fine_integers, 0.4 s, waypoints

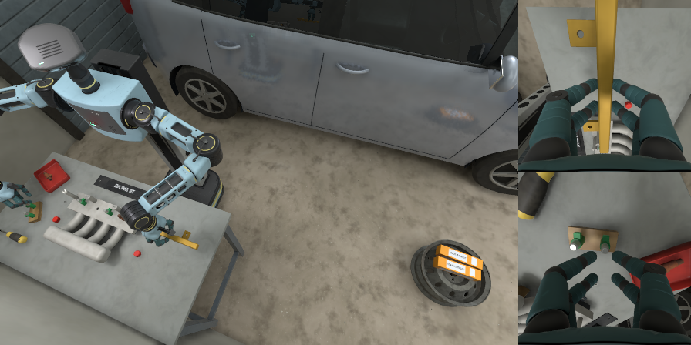R 484 -364 919, -1 0 -100, -72 -70 0, 19, tips 18 -18 131, 19 18 131, -19 18 131, -19 -18 131. L 419 400 1017, 0 0 -100, 100 -1 0, 13, tips 19 15 130, 19 -14 131, -19 -14 130, -19 15 131. Base. Camera 511 877 1950, -42 -21 -88, -34 94 -6
48389,-36433,91887,28937,-12200,-106,1928,1844,-1795,13079,1857,1753,13090,-1857,1769,13067,-1857,-1772,13063,41928,39963,101673,22355,22048,-36,1321,1852,1522,13034,1857,-1419,13089,-1857,-1419,13049,-1857,1515,13056,0,0,0

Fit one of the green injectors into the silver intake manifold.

48310,-36448,89917,28943,-12205,-34,1980,1845,-1814,13085,1857,1785,13081,-1857,1801,13069,-1857,-1809,13073,41964,39939,101773,22365,22060,-28,0,1853,-706,12014,1857,2358,10496,-1857,2167,10562,-1857,-2062,10709,-4,1,2
